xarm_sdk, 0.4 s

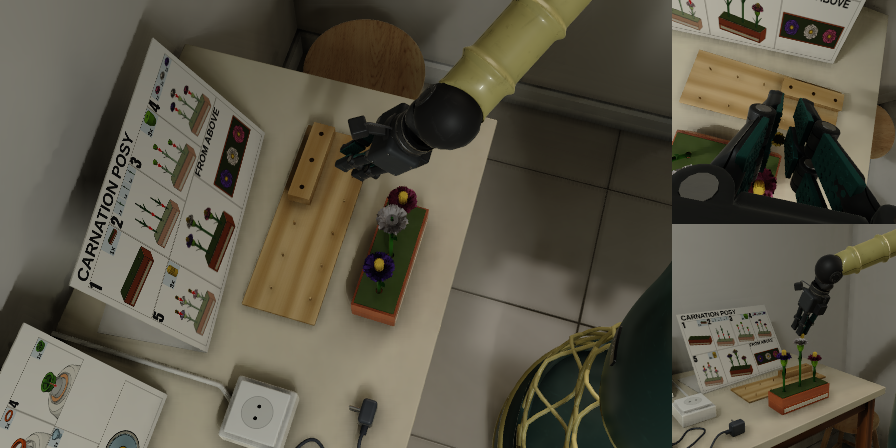R 650 -117 232, 54 0 -84, 0 -100 0, 14. Base. Camera 451 449 1382, 16 -37 -92, -95 -30 -4
arm.set_servo_cartesian([650.5, -116.9, 231.6, 179.8, -33.0, -0.1])
arm.set_gripper_position(102)
base.move(0.0, 0.0, 0.0)

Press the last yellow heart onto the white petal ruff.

arm.set_servo_cartesian([602.0, -65.5, 278.5, 179.8, -33.0, -0.5])
arm.set_gripper_position(0)
base.move(-0.1, 0.0, 0.0)
